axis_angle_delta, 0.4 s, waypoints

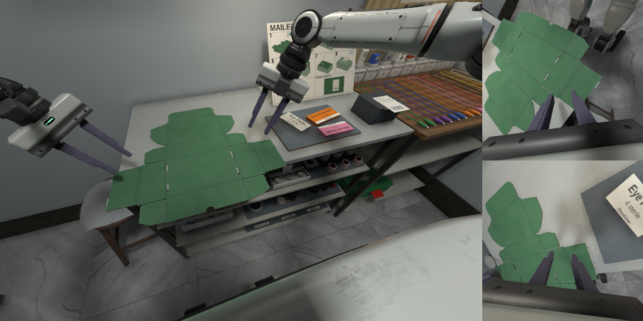R 536 -212 74, 2 37 -93, -51 -80 -32, 44. L 522 195 68, -3 -39 -92, -66 70 -27, 43. Base. Head -18 49. Camera 144 -24 406, 62 -20 -76, -31 -95 0

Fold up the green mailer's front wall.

right position: -3.2 -0.4 3.8; rotation: 0.61 0.40 -0.68 36.4
left position: -6.1 0.8 1.1; rotation: -0.32 0.55 0.77 47.5
base: 0.0 0.0 0.0
